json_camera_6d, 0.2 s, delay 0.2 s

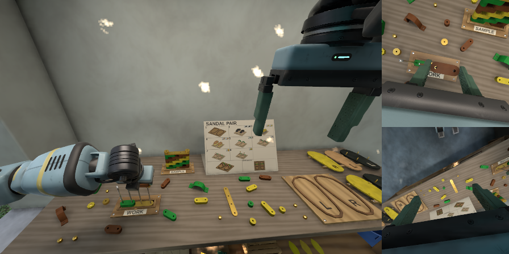R 178 5 214, 0 90 43, -99 -7 15, 110. L -191 214 494, -9 59 80, 100 3 9, 58. Base. Camera 548, 0 -90 -43
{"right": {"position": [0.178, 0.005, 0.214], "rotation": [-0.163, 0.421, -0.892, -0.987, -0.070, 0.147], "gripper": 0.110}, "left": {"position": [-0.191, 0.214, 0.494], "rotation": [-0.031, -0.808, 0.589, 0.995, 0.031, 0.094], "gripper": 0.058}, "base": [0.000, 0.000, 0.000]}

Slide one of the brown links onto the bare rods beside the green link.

{"right": {"position": [0.178, 0.005, 0.214], "rotation": [-0.163, 0.421, -0.892, -0.987, -0.070, 0.147], "gripper": 0.110}, "left": {"position": [-0.190, 0.219, 0.499], "rotation": [-0.029, -0.808, 0.589, 0.996, 0.029, 0.089], "gripper": 0.049}, "base": [0.000, 0.000, 0.000]}
